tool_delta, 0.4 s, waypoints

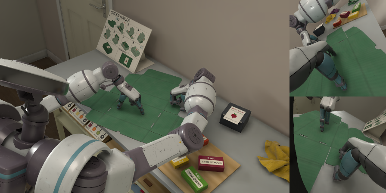R 201 1061 1195, -6 98 -17, -84 4 54, 4, tips 23 27 135, 30 52 80, 8 50 80. L -53 1041 1161, 2 100 1, -95 1 30, 82, tips 21 13 152, 21 -124 154, 9 -54 93. Base. Camera 1059, 1 63 77, 100 -2 0

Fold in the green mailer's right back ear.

R497509505500501500496t501502499i500500500m500500500 L500502526499501500485t503482504i503515503m500500500
